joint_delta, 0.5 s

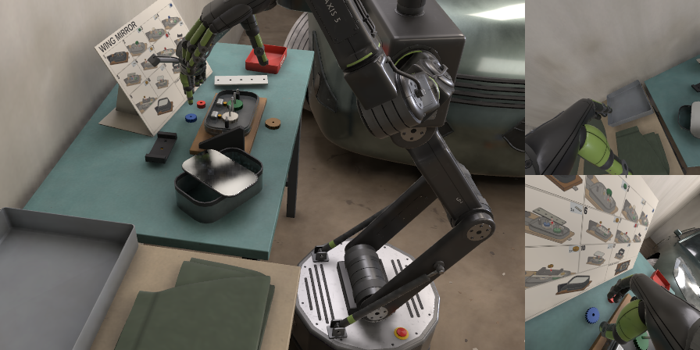R joints 92 26 -109 74 -109 100 -45, 563 -247 909, -2 0 -100, 7 -100 0, 42, tips 15 18 125, 24 75 126, 6 75 125, -10 40 66, -21 39 59. L joints 125 54 -67 75 83 -110 19, 460 383 1352, 0 0 -100, -100 0 0, 96, tips 15 12 123, 21 -106 124, 4 -106 125, -13 -107 122, -28 -104 102. Torso joints 429. Base. Camera 480 1217 1791, -7 -77 -63, -100 9 1

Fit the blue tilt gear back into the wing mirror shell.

R457481488461483466510501t500500500i500501500m500500500r500500500l500500500 B500500500
